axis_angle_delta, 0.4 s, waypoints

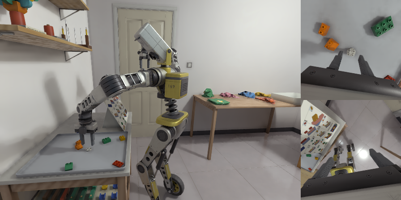R 345 -205 466, 0 0 -100, 0 -100 0, 110. L 252 500 52, 0 0 -100, -89 -45 0, 48. Base. Camera -447 936 503, 52 -82 -25, -84 -54 1

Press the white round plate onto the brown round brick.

right position: 0.0 0.0 0.0
left position: -0.1 0.0 -3.4
base: 0.0 0.0 0.0
